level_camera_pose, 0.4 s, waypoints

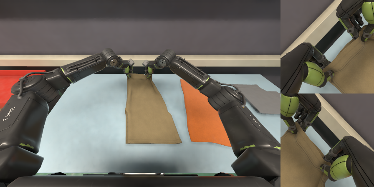R 49 406 520, -13 99 6, -39 -10 92, 0, tips 17 34 123, 21 47 125, 4 45 125, -12 47 122, -28 49 109. L -69 407 524, 12 99 5, -37 9 -93, 0, tips 17 -35 123, 22 -48 125, 4 -46 125, -13 -48 122, -28 -49 110. Base. Head 0 49. Camera 1376, 0 75 66, 100 0 0
R512601380487599506461490592000t500500500i500500500m500500500r500500500l500500500 L483602381512599505463509407000t500500500i500500500m500500500r500500500l500500500 B500500500 E500500

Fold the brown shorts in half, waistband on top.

R512596374487599511461485591000t504536481i497479488m501490493r500501500 L483596375512599510463514408000t503464481i496523487m502511494r500499500
